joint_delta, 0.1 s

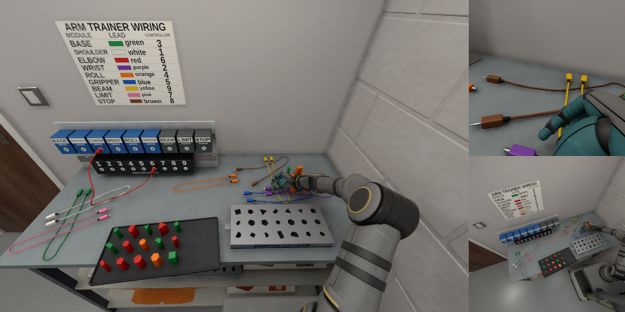R joints 40 47 26 93 61 31 -60, 589 -23 31, 3 64 -76, 100 -5 0, 13, tips 13 21 105, 13 57 106, 6 36 62. Torso joints 534. Base. Camera 25 158 667, 77 -1 -63, -1 -100 0

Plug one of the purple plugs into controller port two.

R499525518505519469467499t500500500i500500500m500500500 B500500500
